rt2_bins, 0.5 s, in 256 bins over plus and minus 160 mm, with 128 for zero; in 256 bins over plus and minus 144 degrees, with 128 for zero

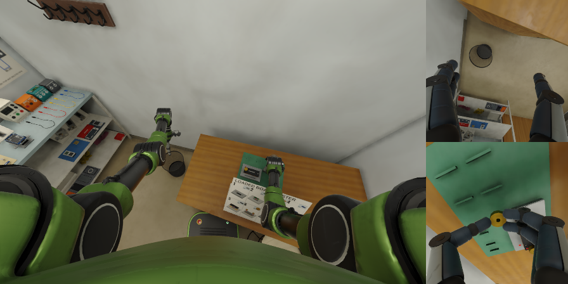R 493 -381 66, -1 0 -100, -83 55 1, 17, tips 0 -17 129, 12 17 131, -12 16 131. L 595 305 205, 0 0 -100, -100 0 0, 126, tips 0 75 145, 12 -74 147, -12 -74 147. Base. Camera 103 2 1062, 52 2 -86, 3 -100 0

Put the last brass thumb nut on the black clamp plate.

0 107 168 118 128 129 107 252 128 130 127 128 127 127 128 126 127 128 128 128 128 128 128 0 128 128 128 128 128 128 128 128 128 128 128 128
